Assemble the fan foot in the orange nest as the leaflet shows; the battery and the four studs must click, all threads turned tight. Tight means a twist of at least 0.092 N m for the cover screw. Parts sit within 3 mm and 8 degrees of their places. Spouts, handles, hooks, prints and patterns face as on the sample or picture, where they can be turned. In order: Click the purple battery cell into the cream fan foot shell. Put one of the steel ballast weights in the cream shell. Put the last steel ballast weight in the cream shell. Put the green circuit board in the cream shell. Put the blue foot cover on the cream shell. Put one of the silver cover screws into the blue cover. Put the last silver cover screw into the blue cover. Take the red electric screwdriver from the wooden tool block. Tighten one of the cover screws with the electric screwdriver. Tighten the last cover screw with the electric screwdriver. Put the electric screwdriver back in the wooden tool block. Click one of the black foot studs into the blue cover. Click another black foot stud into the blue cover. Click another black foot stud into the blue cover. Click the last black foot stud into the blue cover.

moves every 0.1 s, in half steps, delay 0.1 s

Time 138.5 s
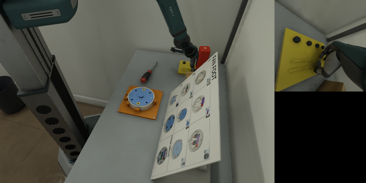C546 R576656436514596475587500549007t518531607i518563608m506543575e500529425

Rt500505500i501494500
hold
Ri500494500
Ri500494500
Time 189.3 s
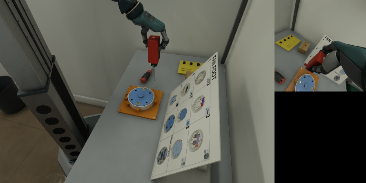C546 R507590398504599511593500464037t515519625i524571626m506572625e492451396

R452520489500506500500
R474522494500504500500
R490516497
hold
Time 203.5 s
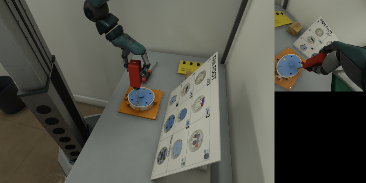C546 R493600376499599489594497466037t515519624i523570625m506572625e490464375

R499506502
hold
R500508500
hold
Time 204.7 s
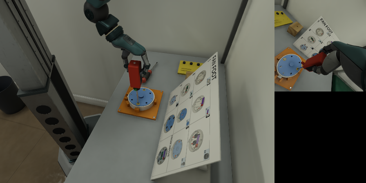C546 R492601376499599489594497466037t515519624i523570625m506572625e490465375

hold
R499508502
hold
hold
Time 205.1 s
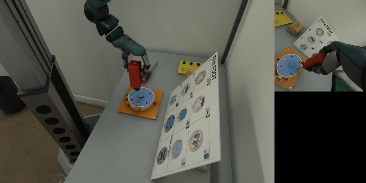C546 R493601376499599489594497466037t515519624i523570625m506572625e490465375

R500508500
R500508500
hold
R498508499
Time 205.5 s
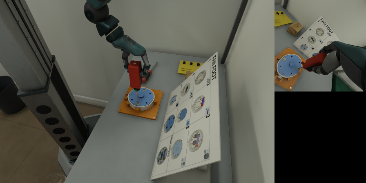C546 R493601376499599489594497466037t515519624i523570625m506572625e490465375

hold
hold
hold
hold
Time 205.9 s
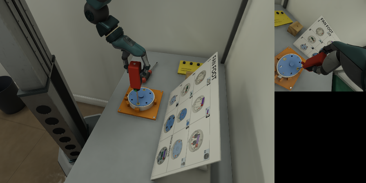C546 R492601376499599489594497466037t514519624i524570625m506572625e490466375

hold
hold
R498506499t506514498
hold
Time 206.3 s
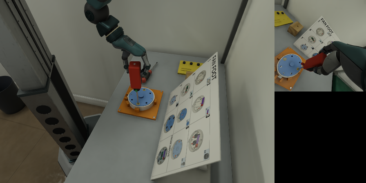C546 R493602377499599489594497467037t509519624i524569625m507574625e490466375

Rt512515498i499496499m499492498
R497508495t516515498
hold
hold
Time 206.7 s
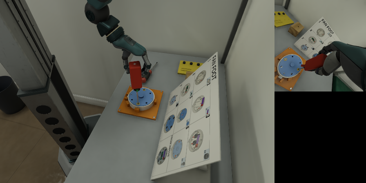C546 R493602377499599489595497468037t504519623i524567624m508574625e491466376

R495508493
hold
hold
R496504492503504503500
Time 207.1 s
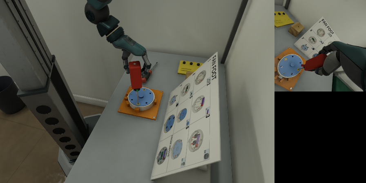C546 R493602377499599489595497468037t505518623i524567624m508574625e491466376

R496500492503504505500
R496498492501502506500
R495496493496496505500
R497496495489486504500
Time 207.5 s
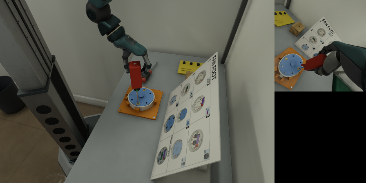C546 R493601377497599488595500470037t506518624i524567624m508574625e490465376

R495496496482474506500i499498500m498491498
R494496498475468505500
R494498498473466504500
R494500498472466503500
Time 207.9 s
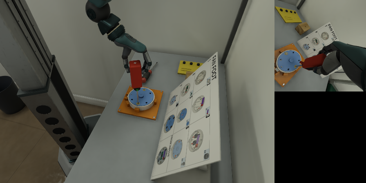C546 R493601377498596472600500492038t514518624i524570625m506573625e492466378

R494500501470468501500t508515498i499495499
R494500501470470499500
R494500501471474497500
R494502501473478496500i499492498m500494498
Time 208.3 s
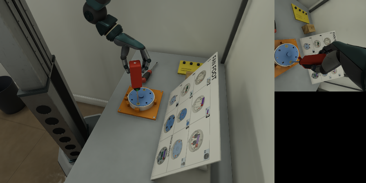C546 R492601377505589455599500513037t521519624i524571625m506572625e493470379

R496502502475480495500
R499498502483488496500t499513497
R500496500490494497500
R500492500494498498500t497513498
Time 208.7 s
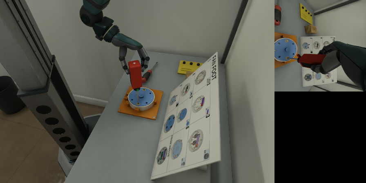C546 R492600377514582445597500525037t521519624i524571625m506572625e495476380

R500490500
R500492500498500499500
Rt497514498
hold
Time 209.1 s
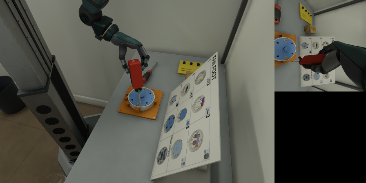C546 R492599377515581444597500526037t520519625i524571625m506571625e495476380

Rt496514498i499493499
hold
hold
R502482501
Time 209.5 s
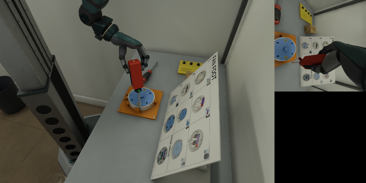C546 R492599377515581444597500526037t518519625i523571625m506572625e495476380

R508466506500496500500
R530462527502488501500t497514497
R553468549502480501500
R576474568504476501500
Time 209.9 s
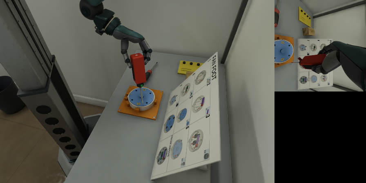C546 R496594381518582445595500531037t517519625i523571625m506572625e495469384

R589480578504474501500
R599484579506476502500
R602486574506478502500
R609486566506482502500
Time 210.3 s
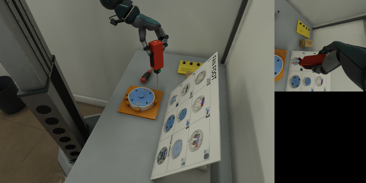C546 R518590397526584452587500549037t516519625i523571625m506572625e496457404

R614486557506488502500
R621484545506492502500t497514497
R623484534
R620486524504498501500
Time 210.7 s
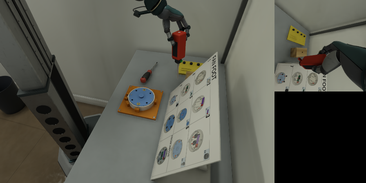C546 R542587407528586457584500554037t515519625i523571625m506572625e495453411

R613492520503500503500
R598496516503500503500
R576502511
R549512507
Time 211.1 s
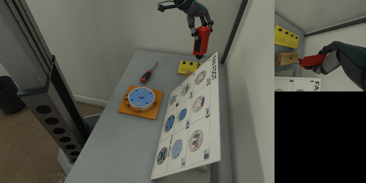C546 R563587410526587459584500554037t515519625i523571625m506573625e496456413

R526518506501500498500
R510514503
hold
hold
